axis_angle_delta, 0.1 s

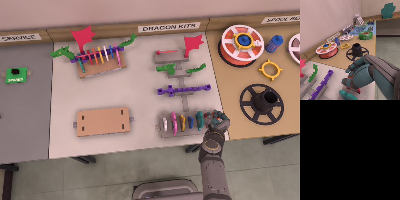R 443 -143 161, 77 16 -62, 5 -98 -19, 15, tips 13 25 104, 18 53 106, 3 53 105. Base. Camera 213 139 981, 35 -6 -93, -11 -99 3

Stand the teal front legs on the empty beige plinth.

position: 0.3 1.5 -2.1; rotation: -0.87 0.44 -0.21 8.2; gripper: 1.5; thumb: 0.0 0.0 0.0; index: 0.0 -0.1 0.0; middle: 0.0 -0.1 0.0
base: 0.0 0.0 0.0
